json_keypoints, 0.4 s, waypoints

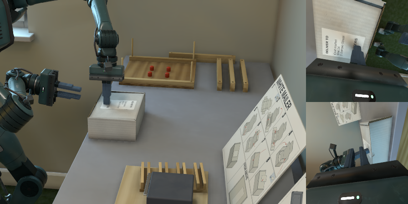R 381 -45 932, 99 -1 -14, -14 0 -99, 16. L 468 12 886, 0 -16 -99, -100 0 -1, 0. Base. Camera 778 -1554 1575, -9 91 -40, 99 11 2
{"right": {"points": [262.6, -44.1, 948.9, 384.0, -45.2, 950.2, 379.0, -45.4, 914.5]}, "left": {"points": [467.7, 31.4, 1004.7, 458.2, 11.9, 886.2, 478.2, 11.9, 886.3]}, "base": [0.0, 0.0, 0.000]}

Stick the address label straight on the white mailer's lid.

{"right": {"points": [255.2, -69.6, 973.1, 379.4, -70.5, 993.5, 368.5, -71.3, 918.3]}, "left": {"points": [467.0, 35.5, 1023.7, 437.6, 16.2, 905.1, 497.6, 16.0, 905.4]}, "base": [0.1, -0.1, 0.000]}
